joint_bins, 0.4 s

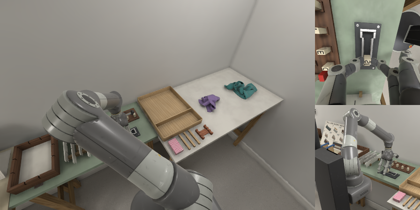R joints -49 51 -46 104 31 59 138, 567 135 918, -6 -1 -100, -99 -11 6, 14, tips 0 -20 175, 30 101 175, 0 17 177, -30 94 176. Torso joints 831. Camera 14 125 1702, 64 -27 -72, -39 -92 0

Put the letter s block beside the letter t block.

129 132 130 127 132 125 128 0 128 128 128 128 128 128 128 128 128 128 128 128 128
